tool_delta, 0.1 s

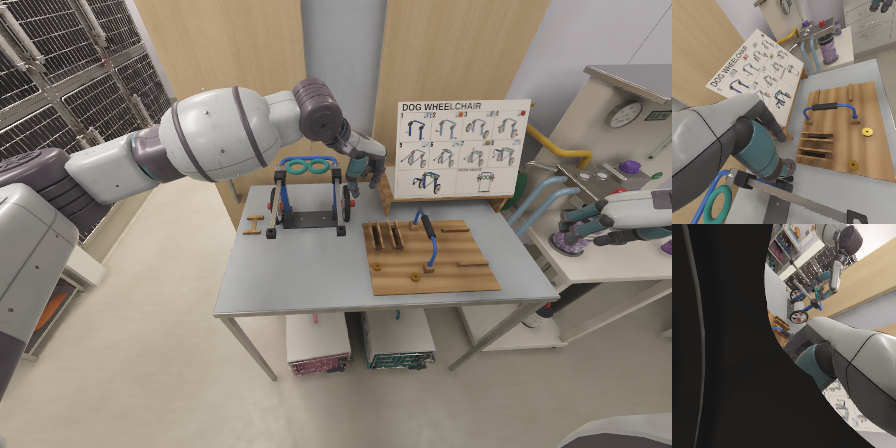R 523 396 333, 10 94 32, -96 0 29, 33, tips 21 31 153, 34 84 155, 9 84 154. L 75 408 514, 3 100 0, -80 2 -60, 21, tips 21 -29 154, 22 -86 155, 9 -54 92. Head -3 47. Camera 1537, 0 73 68, 100 0 0

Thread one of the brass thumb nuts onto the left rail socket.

R500500500500500500501t501500500i500500500m500500500 L559482514501502482500t500500500i500500500m500500499
